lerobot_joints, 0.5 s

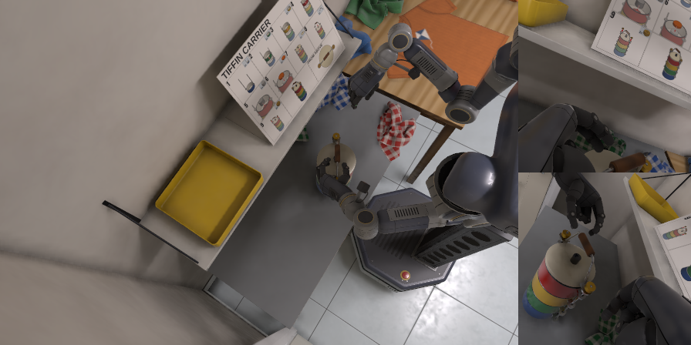R joints -15 15 13 105 34 -100 -56, 416 -67 333, 2 5 -100, 33 94 6, 24, tips 15 20 124, 15 73 125, 6 44 75, -10 40 66, -21 39 60. L joints 45 -25 -6 111 66 -70 -14, 378 161 314, 30 -83 -47, -94 -34 0, 36, tips 15 -22 124, 24 -72 126, 6 -73 126, -10 -40 66, -22 -39 60. Torso joints 843. Base. Camera 207 579 1484, 29 -21 -93, -82 -55 -13
{"right_j1.pos": -15.3, "right_j2.pos": 14.8, "right_j3.pos": 13.2, "right_j4.pos": 105.2, "right_j5.pos": 34.2, "right_j6.pos": -100.4, "right_j7.pos": -56.5, "right_grip.pos": 24, "right_thumb_x.pos": 14.9, "right_thumb_y.pos": 20.0, "right_thumb_z.pos": 124.1, "right_index_x.pos": 14.9, "right_index_y.pos": 73.4, "right_index_z.pos": 125.2, "right_middle_x.pos": 6.1, "right_middle_y.pos": 43.6, "right_middle_z.pos": 74.6, "right_ring_x.pos": -9.7, "right_ring_y.pos": 40.1, "right_ring_z.pos": 66.0, "right_little_x.pos": -21.3, "right_little_y.pos": 39.2, "right_little_z.pos": 59.6, "left_j1.pos": 45.1, "left_j2.pos": -25.4, "left_j3.pos": -5.6, "left_j4.pos": 111.0, "left_j5.pos": 65.8, "left_j6.pos": -69.6, "left_j7.pos": -14.1, "left_grip.pos": 37, "left_thumb_x.pos": 15.0, "left_thumb_y.pos": -21.5, "left_thumb_z.pos": 124.3, "left_index_x.pos": 24.2, "left_index_y.pos": -72.0, "left_index_z.pos": 125.6, "left_middle_x.pos": 6.2, "left_middle_y.pos": -72.5, "left_middle_z.pos": 125.5, "left_ring_x.pos": -10.0, "left_ring_y.pos": -40.0, "left_ring_z.pos": 65.8, "left_little_x.pos": -21.5, "left_little_y.pos": -38.6, "left_little_z.pos": 59.7, "t1.pos": 842.6, "forward.pos": 0.0, "left.pos": 0.0, "turn_left.pos": 0.0}

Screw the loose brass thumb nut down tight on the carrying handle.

{"right_j1.pos": -24.2, "right_j2.pos": 21.2, "right_j3.pos": 5.6, "right_j4.pos": 92.7, "right_j5.pos": 28.4, "right_j6.pos": -91.3, "right_j7.pos": -50.8, "right_grip.pos": 23, "right_thumb_x.pos": 14.9, "right_thumb_y.pos": 20.8, "right_thumb_z.pos": 124.1, "right_index_x.pos": 14.8, "right_index_y.pos": 72.7, "right_index_z.pos": 125.2, "right_middle_x.pos": 6.0, "right_middle_y.pos": 43.9, "right_middle_z.pos": 74.4, "right_ring_x.pos": -9.7, "right_ring_y.pos": 40.1, "right_ring_z.pos": 65.6, "right_little_x.pos": -20.9, "right_little_y.pos": 39.4, "right_little_z.pos": 58.7, "left_j1.pos": 45.1, "left_j2.pos": -25.4, "left_j3.pos": -5.6, "left_j4.pos": 111.1, "left_j5.pos": 65.9, "left_j6.pos": -69.6, "left_j7.pos": -14.1, "left_grip.pos": 37, "left_thumb_x.pos": 15.1, "left_thumb_y.pos": -20.8, "left_thumb_z.pos": 124.4, "left_index_x.pos": 24.2, "left_index_y.pos": -72.1, "left_index_z.pos": 125.6, "left_middle_x.pos": 6.1, "left_middle_y.pos": -71.7, "left_middle_z.pos": 125.5, "left_ring_x.pos": -10.1, "left_ring_y.pos": -40.0, "left_ring_z.pos": 65.5, "left_little_x.pos": -21.3, "left_little_y.pos": -38.6, "left_little_z.pos": 59.7, "t1.pos": 842.6, "forward.pos": 0.0, "left.pos": 0.0, "turn_left.pos": 0.0}
